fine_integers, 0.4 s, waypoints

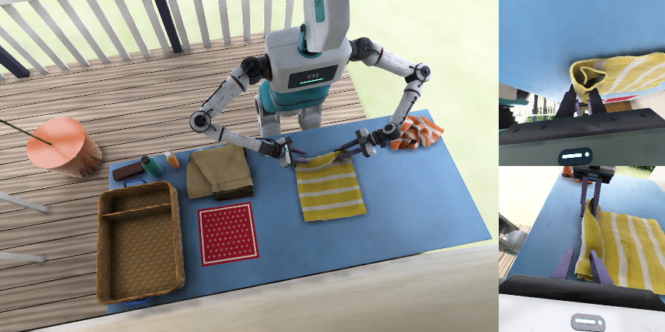R 368 -50 41, 6 76 -64, 100 -8 0, 39. L 387 118 32, -4 -77 -63, 100 -5 0, 27. Base. Camera 850 -400 1296, -37 6 -93, 22 98 -3
36804,-4982,4105,-17786,-16469,-8308,3948,38736,11831,3169,17432,16527,-8234,2720,0,0,0

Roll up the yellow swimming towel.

37761,-7340,6661,-17038,-16253,-8671,8049,39392,13730,3225,17068,16186,-8645,8582,-3,-5,-3
